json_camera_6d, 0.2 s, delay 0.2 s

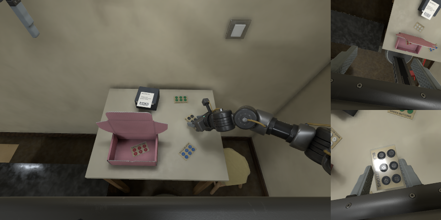R 145 55 810, -36 7 93, 80 -48 35, 54. L -384 -194 398, 0 56 83, 100 0 0, 110. Base. Head 0 56. Camera 789, 0 -56 -83
{"right": {"position": [0.145, 0.055, 0.810], "rotation": [-0.473, -0.873, -0.120, 0.802, -0.483, 0.351], "gripper": 0.054}, "left": {"position": [-0.384, -0.194, 0.398], "rotation": [-0.001, -0.830, 0.558, 1.000, -0.001, 0.000], "gripper": 0.110}, "base": [0.000, 0.000, 0.000], "head": [0.000, 0.980]}

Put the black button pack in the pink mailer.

{"right": {"position": [0.099, 0.119, 0.745], "rotation": [-0.555, -0.819, -0.148, 0.709, -0.558, 0.431], "gripper": 0.051}, "left": {"position": [-0.384, -0.194, 0.398], "rotation": [0.000, -0.830, 0.557, 1.000, -0.001, 0.000], "gripper": 0.110}, "base": [0.000, 0.000, 0.000], "head": [0.000, 0.979]}
